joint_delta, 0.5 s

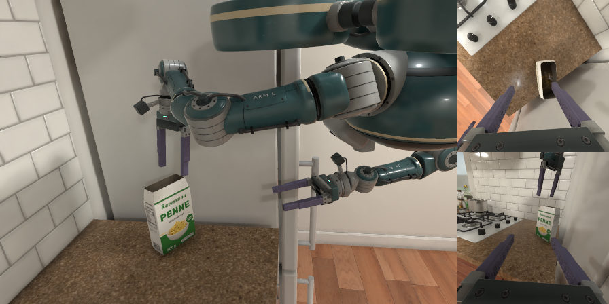R joints -4 13 -64 98 -113 -1 -65, 209 170 146, 43 90 -9, 90 -43 0, 80. L joints 69 56 -50 79 65 -112 -65, 371 390 252, -2 15 -99, 98 22 1, 80. Torso joints 741. Camera -292 653 555, 78 -51 -37, -57 -82 -7

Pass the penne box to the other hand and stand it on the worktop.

R503501497498501496501500 L493555476603569498572500
